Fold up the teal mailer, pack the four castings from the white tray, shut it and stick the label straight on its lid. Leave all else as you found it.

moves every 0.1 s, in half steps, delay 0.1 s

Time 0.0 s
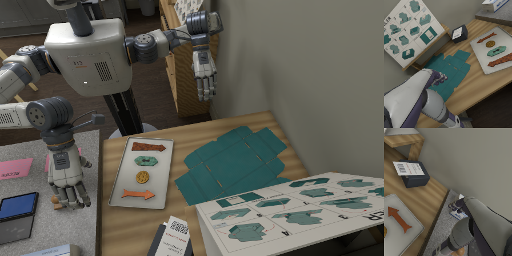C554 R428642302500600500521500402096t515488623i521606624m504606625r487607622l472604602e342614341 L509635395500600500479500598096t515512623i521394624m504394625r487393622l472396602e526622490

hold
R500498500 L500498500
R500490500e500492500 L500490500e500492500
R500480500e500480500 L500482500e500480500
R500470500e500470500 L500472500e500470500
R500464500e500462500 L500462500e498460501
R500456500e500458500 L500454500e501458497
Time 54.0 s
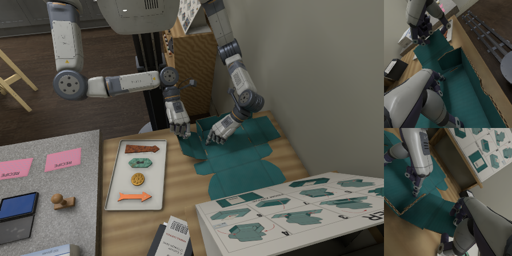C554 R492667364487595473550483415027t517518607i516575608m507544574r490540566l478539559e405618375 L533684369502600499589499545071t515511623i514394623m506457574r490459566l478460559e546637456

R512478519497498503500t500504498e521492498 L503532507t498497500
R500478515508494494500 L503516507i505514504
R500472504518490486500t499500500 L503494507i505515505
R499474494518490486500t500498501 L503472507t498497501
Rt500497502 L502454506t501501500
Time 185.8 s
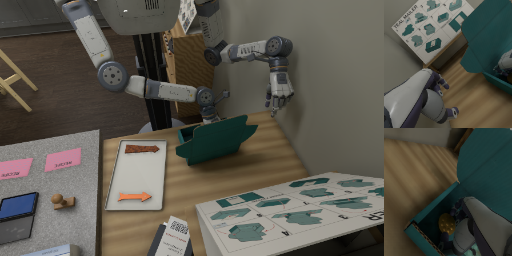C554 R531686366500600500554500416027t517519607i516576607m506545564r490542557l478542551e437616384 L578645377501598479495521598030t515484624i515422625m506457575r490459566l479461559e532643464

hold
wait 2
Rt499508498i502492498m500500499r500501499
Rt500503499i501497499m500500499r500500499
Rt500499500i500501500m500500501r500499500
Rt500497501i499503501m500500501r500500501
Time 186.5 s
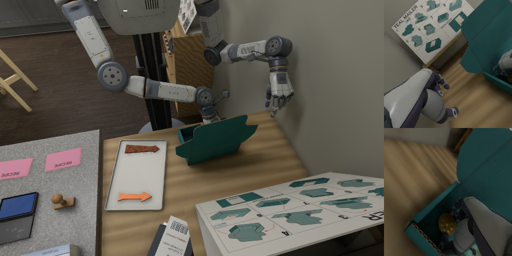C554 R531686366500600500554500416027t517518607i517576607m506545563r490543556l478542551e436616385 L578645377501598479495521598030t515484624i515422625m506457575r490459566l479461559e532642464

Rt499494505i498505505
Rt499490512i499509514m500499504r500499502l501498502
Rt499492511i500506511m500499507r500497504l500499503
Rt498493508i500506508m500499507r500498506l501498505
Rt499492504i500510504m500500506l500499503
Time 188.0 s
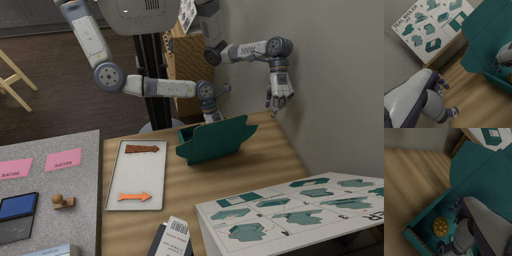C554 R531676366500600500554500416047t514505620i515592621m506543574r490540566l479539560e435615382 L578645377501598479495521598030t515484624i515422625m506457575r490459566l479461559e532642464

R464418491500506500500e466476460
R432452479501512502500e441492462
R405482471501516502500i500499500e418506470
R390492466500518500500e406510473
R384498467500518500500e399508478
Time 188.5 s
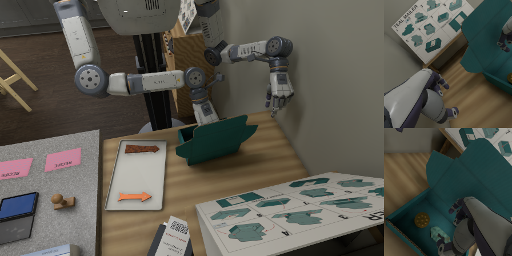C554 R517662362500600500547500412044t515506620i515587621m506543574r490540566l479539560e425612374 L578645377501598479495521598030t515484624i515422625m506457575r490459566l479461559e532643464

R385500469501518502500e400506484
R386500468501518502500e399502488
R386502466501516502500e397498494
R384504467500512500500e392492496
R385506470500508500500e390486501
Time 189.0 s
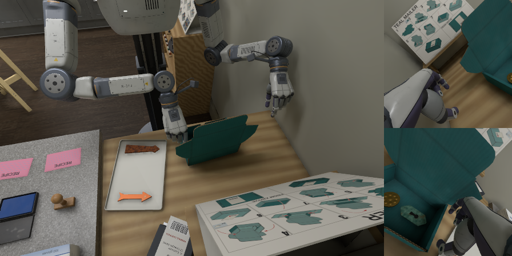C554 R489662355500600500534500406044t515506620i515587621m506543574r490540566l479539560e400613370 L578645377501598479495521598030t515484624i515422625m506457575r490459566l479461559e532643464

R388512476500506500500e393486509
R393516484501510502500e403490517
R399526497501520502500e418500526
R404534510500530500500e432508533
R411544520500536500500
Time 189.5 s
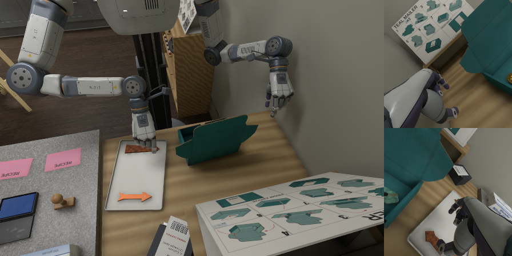C554 R463666351500600500523500403044t515506620i515587621m506543574r490540566l479539560e375610373 L578645377501598479495521598030t515484624i515422625m506457575r490459566l479461559e532642464

R420550521500536500500
R446558516501526502500
R471562508501514502500
R491544504
R498520501500502500500
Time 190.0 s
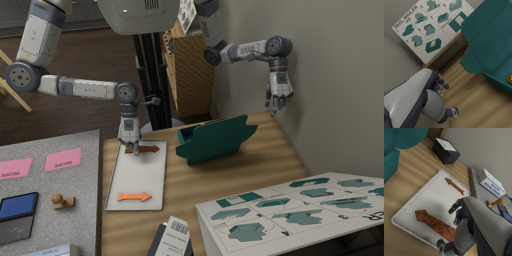C554 R449679355500600500502500400044t515506620i515587621m506543574r490540566l479539560e366615382 L578645377501598479495521598030t515484624i515422625m506457575r490459566l479461559e532642464

R502502499
hold
hold
R500512500t500505494i500495493
R500526500t500505492i500495492e504502500
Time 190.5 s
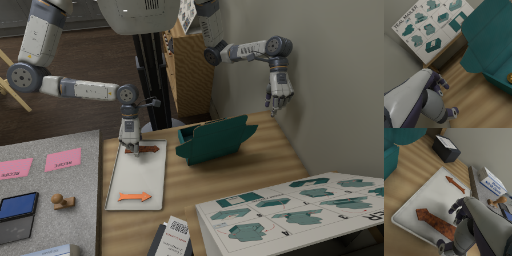C554 R449680355500600500501500400043t515506620i515587621m506543574r490540566l479539560e366616383 L578645377501598479495521598030t515484624i515422625m506457575r490459566l479461559e532642464

R500532500t500505492i500496492
R500526500t500504493i500496493
R500520500t501505494i501496494
R500514500i501495496
R500510500t501504498i501496499
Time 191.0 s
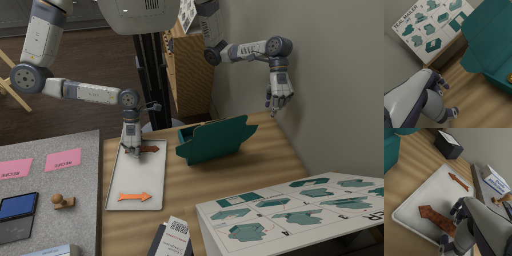C554 R449686355500600500502500400030t515515608i516578608m506543574r490540566l479539560e368617383 L578645377501598479495521598030t515484624i515422625m506457575r490459566l479461559e532642464

Rt501505499i500495500
Ri500495500
R498506501t501505500i500495500
Ri501495500
Ri501495500
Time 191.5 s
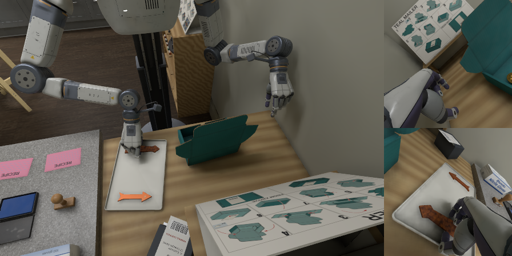C554 R450686355500600500502500400022t516520606i517571608m506543574r490540566l479539560e368618384 L578645378501598479495521598030t515484624i515422625m506457575r490459566l479461559e532642464

Rt501503500i501495500
Rt500501499i500498499
Rt500503499i500497498m500500499r500501498l500501498
Ri500496498m500500498
Rt501505499i501493498m500500497r500500497l500500497
Rm500500497r500500497l500500498
Rt500506498i501492497m500500497l500500498
hold
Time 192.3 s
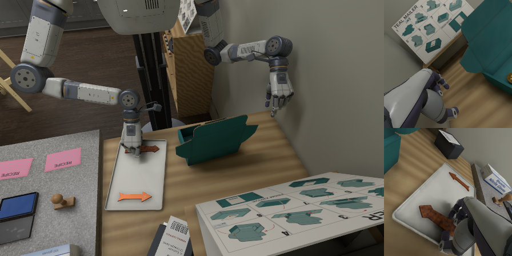C554 R450686355500600500502500400019t516522607i517569608m506543571r490540563l479539557e368618384 L578645378501598479495521598030t515484624i515422625m506457575r490459566l479461559e532642464

R497500499t501507498i502490497m500500498r500501498l500501498
R498494501
R500486500t501508497i502489496m500500498
R500476500
R500468500t500510496i502488495m500501498r499501499l500500499
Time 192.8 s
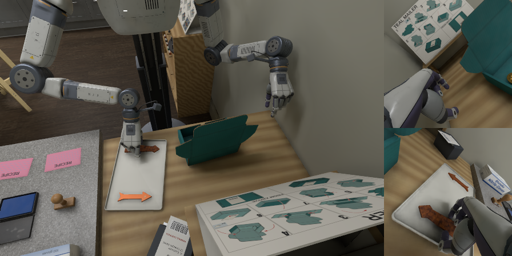C554 R449684355500600500501500400019t517522607i518569608m506544568r490541560l478540555e367617384 L578645377501598479495521598030t515484624i515422625m506457575r490459566l479461559e532642464

R500468500
R499478498t500511496i502487494r500501498l500500499
R499490498
Rt500512495i502486493m500500499l501501499
hold
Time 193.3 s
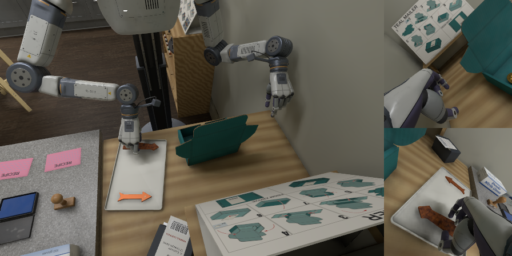C554 R449679355500600500501500400020t517522607i518569608m506545566r490542559l478541554e366616383 L578645377501598479495521598030t515484624i515422625m506457575r490459566l479461559e532642464

Rt499514495i502485493m500500498r500500499l500501499
R517488495500492500500
R548466486500476500500t500515494i502484492r499500498l500500499e524484470
R576450479500464500500e540476457
R589446480500462500500e550476453
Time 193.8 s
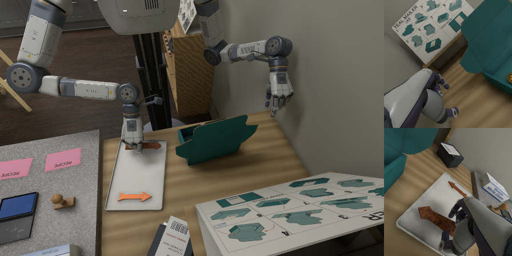C554 R455675353500600500511500401020t516522608i517569608m506545564r490542557l478542552e368615381 L578645378501598479495521598030t515484624i515422625m506457575r490459566l479461559e532642464

R594452486500468500500e560484462
R597462498500476500500t501516493i503483492m500501499r500501499l500500499e572494470
R602474511500486500500e587506480
R609484521e601512487
R611492527e610516497
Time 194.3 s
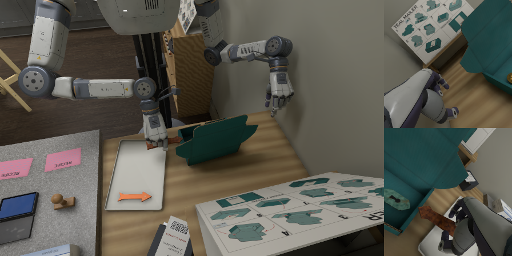C554 R478666352500600500531500405020t517522608i517569608m506545563r490543556l478541551e384612372 L578645377501598479495521598030t515484624i515422625m506457575r490459566l479461559e532642464

R614496528e613514504
R613498530e611510511
R613500530e612506518
R608502530e608502524
R604506530e601498529
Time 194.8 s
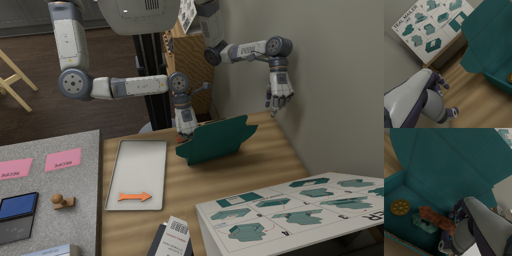C554 R505666359500600500531500405020t517522608i517569608m506545563r490543556l478541551e411615373 L578645377501598479495521598030t515484624i515422625m506457575r490459566l479461559e532643464

R586520524
R558544514
R527566506
R507578501
R500574500
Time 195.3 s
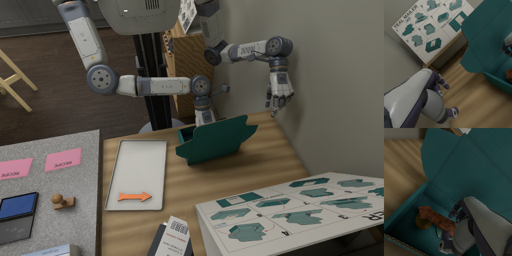C554 R521675362499600500531500405020t517522608i517569608m506545563r490543556l478541551e430616380 L578645377501598479495521598030t515484624i515422625m506457575r490459566l479461559e532642464

R500558500e504510514
R500534500e501504506
R499516498
hold
hold
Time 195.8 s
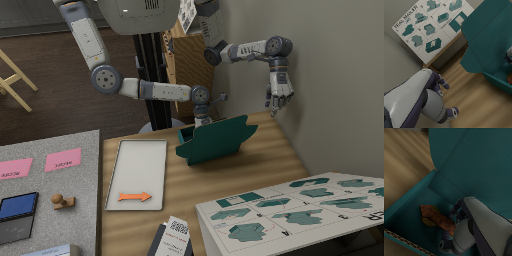C554 R521684362500600500531500405020t517522607i517569608m506545563r490543556l478541551e431619384 L578645378501598479495521598030t515484624i515422625m506457575r490459566l479461559e532642464

hold
Rt500512496i503487494
Rt500504499i501495499
Rt500499500i500501500
Rt500496500i499503500
Rt498494501i499505500
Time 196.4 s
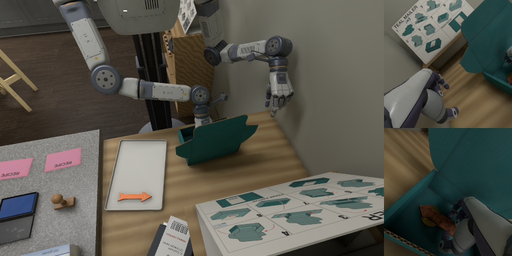C554 R521684362500600500531500405020t517522607i517569608m506545563r490543556l478541551e431619384 L578645378501598479495521598030t515484624i515422625m506457575r490459566l479461559e532642464

R498504501t497493501i499509500m500499505r500498504l501499504
Rt499498499i499506499m500498507r500499504l500499503
Rm500498507r500498507l501498506
Ri500500499m500500506r500500504l500499503
Rt501501500i500499500m500500504r500500504l500500503
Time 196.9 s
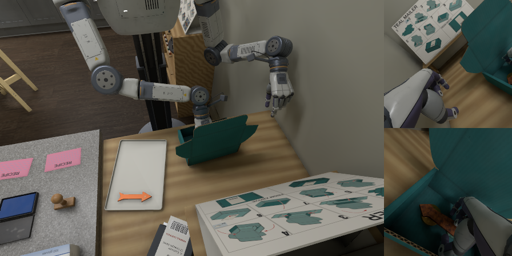C554 R521685362500600500531500405029t515516607i516577607m506543569r490541560l478540554e431619384 L578645377501598479495521598030t515484624i515422625m506457575r490459566l479461559e532643464

R500498500m500500503r500500502l500500502
R500482500r500500502l501499502
R500462500l501499502
R501436502r500500501
R496420500r500499501
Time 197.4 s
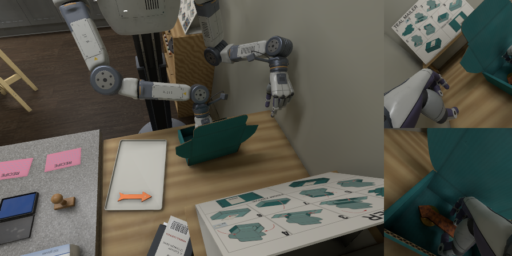C554 R521682363500600500531500405028t516517607i516577607m506543574r490541565l479539559e430618383 L578645377501598479495521598030t515484624i515422625m506457575r490459566l479461559e532642464

R479420496e473478466
R454436489r500499501e453482461
R426462479e425492462
R403484472e402498468
R392498470e391500474
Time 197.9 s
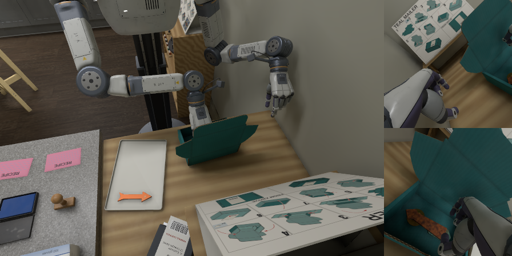C554 R515667362500600499531499405028t516517607i516577607m506543574r490540566l479539559e421615375 L578645377501598479495521598030t515484624i515422625m506457575r490459566l479461559e532643464

R386500468e385494479
R389502464e387490485
R393502458e389484489
R397506452e394482495
R401508446e400478499
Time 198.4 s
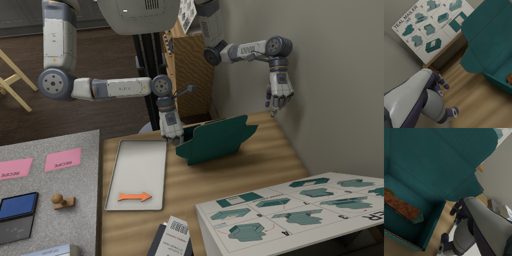C554 R487666353500600500531500405028t516517607i516577607m506543574r490540566l479539559e395613371 L578645377501598479495521598030t515484624i515422625m506457575r490459566l479461559e532642464

R406512438e409474502
R416514429e423474502
R424518419e437474501
R432524412e452476501
R437526407e462476499
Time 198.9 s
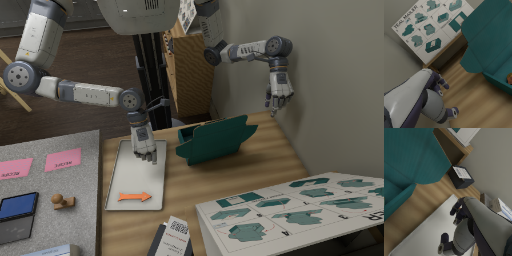C554 R465669337500600500531500405028t516517607i516577607m506543574r490540566l479539559e375607371 L578645377501598479495521598030t515484624i515422625m506457575r490459566l479461559e532643464

R440524406
R448520413499504498500
R462518425499510498500
R481514439500522500500
R496512445500532500500
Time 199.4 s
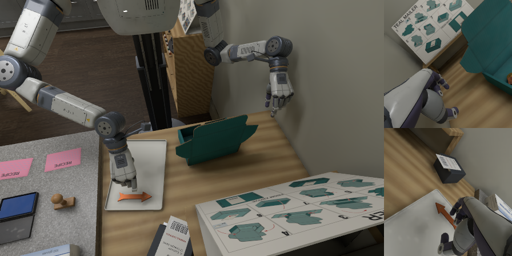C554 R451674316501600500529500404028t516517607i516577607m506543574r490540566l479539559e369603371 L578645377501598479495521598030t515484624i515422625m506457575r490459566l479461559e532643464

R506514454500538500500
R510522463498536501500
R510536476498524501500
R503544488498512501500e533516501
R500534496500504500500
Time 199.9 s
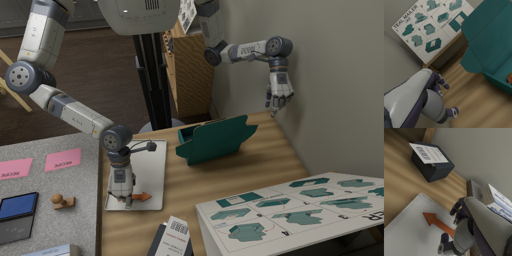C554 R452679306500600500503500400028t516517607i516577607m506543574r490540566l479539559e380608370 L578645377501598479495521598030t515484624i515422625m506457575r490459566l479461559e532643464

hold
hold
hold
R500508500t501506499i501495500
R500516500
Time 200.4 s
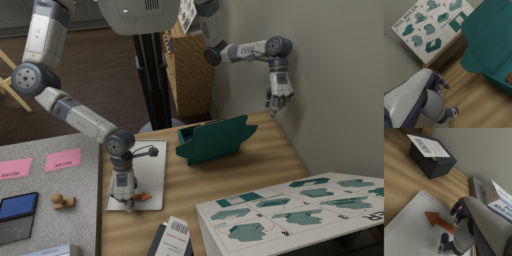C554 R452683305500600500502500400028t516517607i516576607m506543574r490540566l479539559e382609370 L578645377501598479495521598030t515484624i515422625m506457575r490459566l479461559e532643464

R500520500i500495500
R500516500t500502500i500495500
Ri501495500
Rt499497500i500499500
Rt500501500i501497499m500500499r500500499l500501499
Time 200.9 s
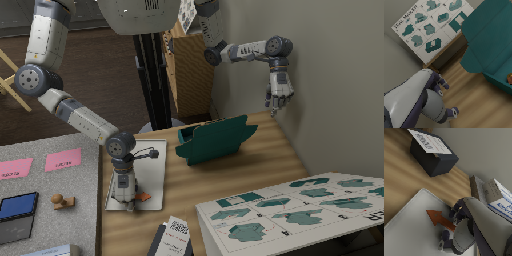C554 R452686305500600500502500400019t517523606i517570608m506543574r490540566l479539559e383610370 L578645377501598479495521598030t515484624i515422625m506457575r490459566l479461559e532643464

Ri500498499m500500498r500501498l500501498
R500502500t501505499i501496499m500500497
Ri500496499r500500498
Rr500500498l501500499
Ri500495499m500500499
Rt500504499i501494499m500500498r500501498l500500499
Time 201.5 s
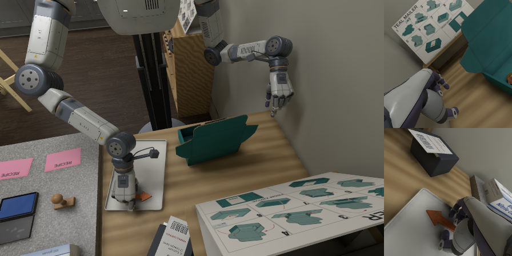C554 R452686306500600500502500400018t517523606i517569607m506543571r490541564l478540557e383610370 L578645378501598479495521598030t515484624i515422625m506457575r490459566l479461559e532643464

hold
Rt500506498i501493498l500500498
hold
R500498500t500507498i501491497m500501499r500500498l501501498
R500492500
R499482498t501508497i502490496m500500498
R499474498
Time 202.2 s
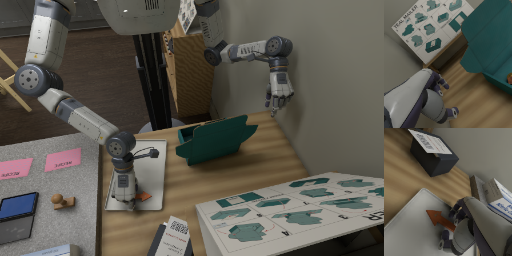C554 R452686306500600500502500400019t517523607i517569608m506544568r490541560l479540554e383610370 L578645377501598479495521598030t515484624i515422625m506457575r490459566l479461559e532643464

R500468500t501511496i502488496m500500498r500500499l500500499
R500468500
R500478500t500513495i502487495r500501498
hold
R500498500t500514495i502486494m500500499l500501499
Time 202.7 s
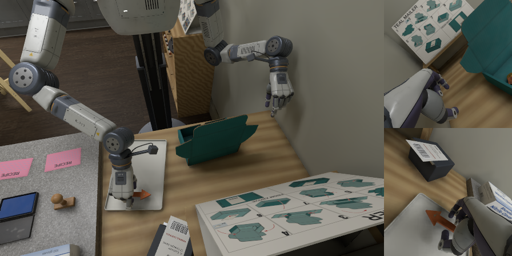C554 R452679306500600500502500400018t518523607i517569608m506544566r490542559l479540553e381608370 L578645377501598479495521598030t515484624i515422625m506457575r490459566l479461559e532643464

hold
Rt501515494i503485493m500500498r500500499
R497496508500492500500
R492488523500478500500t501517493i503484492m500501498r500501499l500500499
R490482537500466500500e447478503
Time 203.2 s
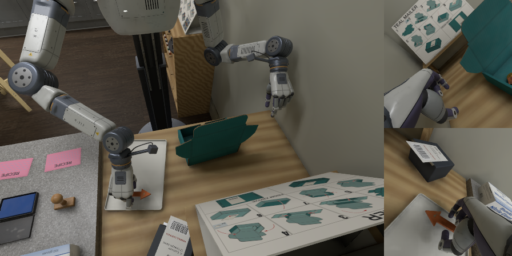C554 R452679306500600500503500400018t517523607i518569608m506544564r490542557l478541552e380608370 L578645377501598479495521598030t515484624i515422625m506457575r490459566l479461559e532643464

R491478550500460500500
R502476556500466500500
R518478564500476500500
R538478573500486500500
R551478585
